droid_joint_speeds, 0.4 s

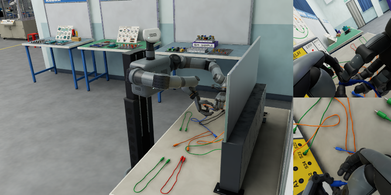R joints 92 35 -89 112 -138 83 74, 528 46 146, 94 32 -13, 1 -42 -91, 29, tips 17 25 123, 26 70 124, 6 70 124, -13 40 67. L joints 55 64 -55 109 111 -39 -29, 560 44 138, 0 -37 -93, -33 88 -35, 0, tips 16 -34 107, 25 -56 108, 6 -45 64, -14 -43 56. Torso joints 661. Base. Camera 1331 -1380 921, -64 66 -39, 73 68 -6

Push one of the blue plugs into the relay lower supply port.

[-0.01, -0.08, -0.01, -0.10, -0.03, 0.03, 0.03, 0.79, 0.001, 0.009, -0.001, 0.000, -0.005, 0.000, 0.000, -0.005, 0.000, 0.000, 0.000, -0.003, -0.01, 0.00, 0.01, -0.01, 0.01, 0.00, -0.01, 1.00, 0.000, 0.000, 0.000, 0.000, 0.000, 0.000, 0.000, 0.000, 0.000, 0.000, 0.000, 0.000, 0.000, 0.000, 0.000, 0.000]
